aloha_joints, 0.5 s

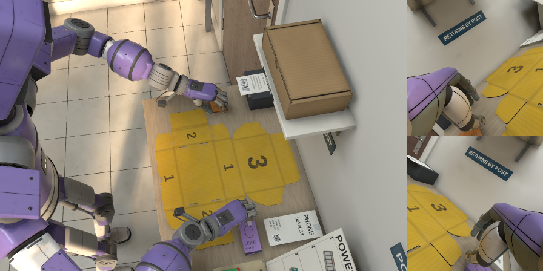R joints 65 54 -85 98 -12 -26 86, 545 -171 57, 41 16 -90, 84 32 44, 30, tips 15 24 124, 21 69 125, 4 69 125, -12 70 122. L joints 41 51 -52 98 11 -24 48, 544 193 58, 41 -15 -90, -85 30 -44, 30, tips 15 -24 124, 21 -69 125, 4 -69 125, -12 -70 122. Torso joints 512. Base. Camera 392 -522 1214, 7 47 -88, 98 -18 -2
[0.721, 0.888, -0.900, 1.712, 0.193, -0.416, 0.841, 0.31, 0.015, -0.024, 0.124, 0.021, -0.069, 0.125, 0.004, -0.069, 0.125, -0.012, -0.070, 0.122, 1.133, 0.943, -1.480, 1.714, -0.202, -0.450, 1.501, 0.31, 0.015, 0.024, 0.124, 0.021, 0.069, 0.125, 0.004, 0.069, 0.125, -0.012, 0.070, 0.122, 0.512, 0.000, 0.000, 0.000]

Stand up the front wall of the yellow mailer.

[0.696, 0.852, -0.890, 1.660, 0.160, -0.381, 0.838, 0.32, 0.015, -0.024, 0.124, 0.021, -0.070, 0.125, 0.004, -0.068, 0.125, -0.012, -0.070, 0.122, 1.072, 0.916, -1.440, 1.660, -0.266, -0.420, 1.528, 0.32, 0.015, 0.024, 0.124, 0.021, 0.070, 0.125, 0.004, 0.068, 0.125, -0.012, 0.071, 0.122, 0.512, 0.000, 0.000, 0.000]
